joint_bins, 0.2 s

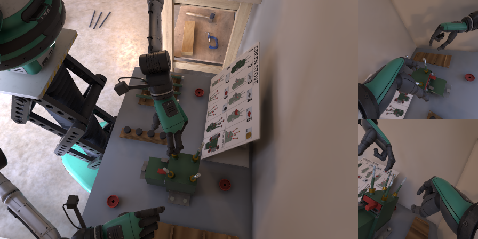R joints -12 20 29 91 109 -55 -74, 444 -367 230, 59 49 -64, 68 14 72, 20, tips 15 23 124, 15 71 125, 7 43 74, -10 40 66, -21 39 60. L joints 75 11 -91 88 61 -49 42, 429 -180 280, -15 -15 -98, -71 71 0, 80, tips 15 2 126, 23 -94 126, 6 -93 126, -10 -40 66, -21 -39 60. Torso joints 375. Base. Camera 511 -445 883, -7 49 -87, 99 17 2

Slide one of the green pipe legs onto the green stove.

129 128 128 126 128 127 128 53 128 128 128 128 128 128 128 128 128 128 128 128 128 128 128 131 138 130 147 125 121 136 173 128 128 128 128 134 128 128 133 128 128 128 128 128 128 128 128 128 128 128
